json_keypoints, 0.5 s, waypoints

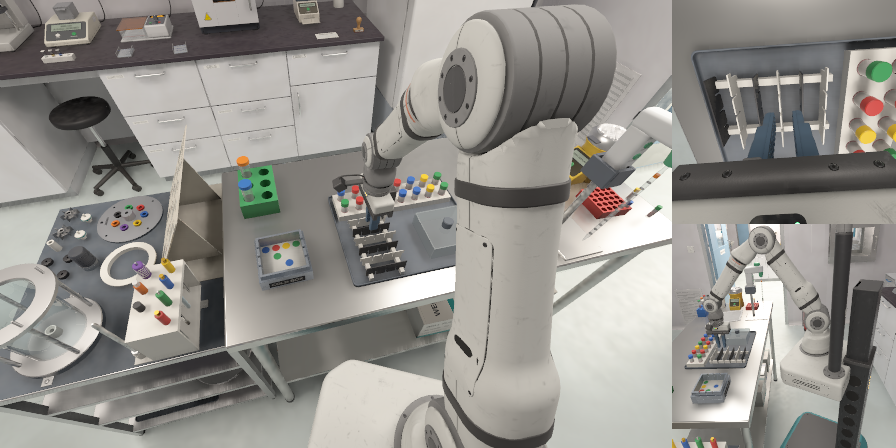R 502 190 97, 0 0 -100, 89 46 0, 18. Base. Head 13 51. Camera -2 167 700, 61 14 -78, 23 -97 0
{"arm": {"points": [502.3, 189.2, 216.8, 485.4, 180.9, 96.7, 519.5, 198.7, 96.9]}, "base": [0.0, 0.0, 0.000], "head": [0.227, 0.890]}

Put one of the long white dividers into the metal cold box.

{"arm": {"points": [502.9, 175.2, 200.0, 486.0, 167.3, 79.9, 520.4, 184.3, 80.0]}, "base": [0.2, 0.0, 0.000]}
